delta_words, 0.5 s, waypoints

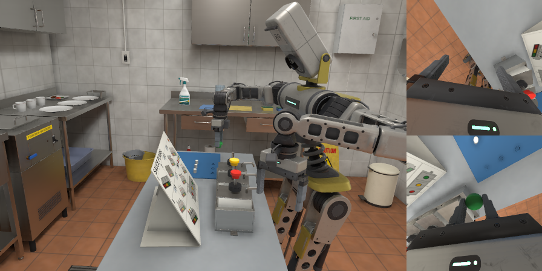R 82 417 1283, -1 100 0, 33 1 94, 36. L 211 375 696, -1 100 0, -67 0 74, 110. Base. Camera 607, 1 29 96, 100 -2 0

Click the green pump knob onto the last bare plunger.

R right 49 up 35 near 101 ccw 1 close 5 L right 0 cw 1 B500500500
